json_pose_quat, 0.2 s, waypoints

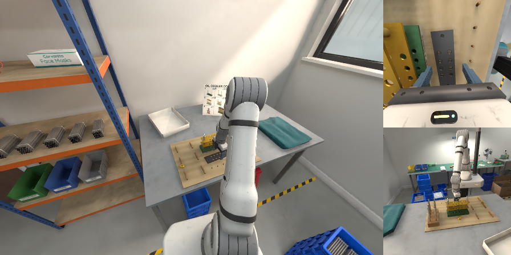R 507 -163 871, 0 0 -100, -98 -19 0, 76. Base. Camera 7 132 1559, 75 -17 -64, -22 -98 0
{"arm": {"position": [0.507, -0.163, 0.871], "rotation": [0.000, -0.771, 0.637, 0.001], "gripper": 0.076}, "base": [0.000, 0.000, 0.000]}

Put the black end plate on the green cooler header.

{"arm": {"position": [0.507, -0.163, 0.869], "rotation": [0.000, -0.770, 0.638, 0.000]}}
